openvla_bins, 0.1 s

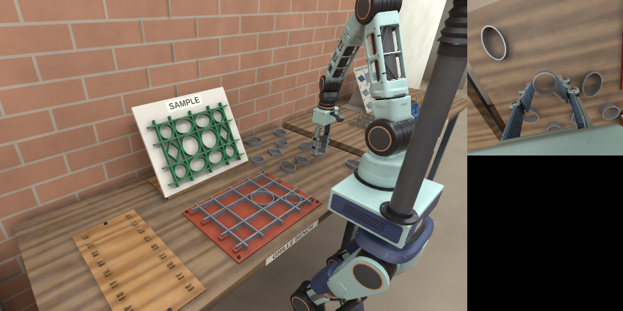R 374 -34 1253, 0 87 49, -75 32 -58, 57. Base. Camera 650, 0 -88 -48

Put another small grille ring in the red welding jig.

115 136 113 128 128 128 90 128 128 128
